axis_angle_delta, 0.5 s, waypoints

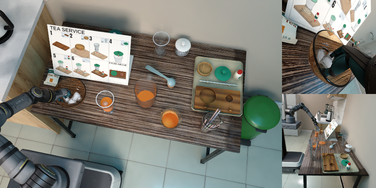R 487 115 34, -5 -5 -100, 71 -71 0, 22, tips 12 15 105, 13 64 105, 5 37 62. Base. Camera 79 -393 1363, 36 8 -93, 20 -98 -1

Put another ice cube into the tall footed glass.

position: 0.0 0.0 -0.4; gripper: 2.2; thumb: 0.0 0.0 0.0; index: 0.0 0.0 0.0; middle: 0.0 0.0 0.0
base: 0.0 0.0 0.0
